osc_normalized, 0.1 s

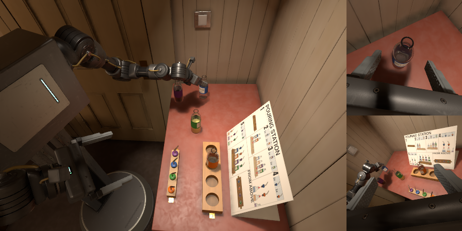R 444 6 515, 37 84 -40, 81 -50 -31, 110. L 346 705 163, 23 67 -71, 94 -33 0, 85. Base. Camera 709 -110 944, -37 52 -77, 87 49 -8

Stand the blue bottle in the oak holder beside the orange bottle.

[0.000, 0.000, 0.000, 0.000, 0.000, 0.000, -1.00, 0.020, 0.058, -0.087, 0.000, 0.000, 0.000, -0.50, 0.000, 0.000, 0.000]
